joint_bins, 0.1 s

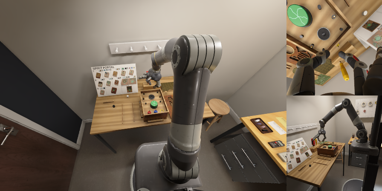R joints 4 25 4 102 -13 52 -56, 640 10 202, 15 4 -99, 74 66 14, 26, tips 0 -26 176, 30 125 156, 0 24 178, -30 125 156. Torso joints 859. Base. Head -5 50. Camera 16 150 823, 63 -6 -77, -9 -100 0

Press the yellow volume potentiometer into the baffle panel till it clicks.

134 137 134 118 126 134 104 45 128 128 128 128 128 128 128 128 128 128 128 128 128 128 128 128 128 128
